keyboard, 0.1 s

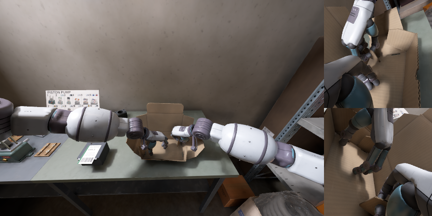R 115 583 504, 10 95 29, -83 -8 55, 0, tips 24 46 132, 28 64 135, 8 56 78. L -26 597 441, 0 100 -1, -83 -1 -55, 74, tips 21 -12 153, 29 -106 155, 6 -107 154. Base. Head 0 33. Camera 622, 0 54 84, 100 0 0

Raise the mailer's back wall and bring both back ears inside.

L> a3 r22 s2 z45 thumb -2 17 -5 index -1 -18 -6 middle 0 -18 -6
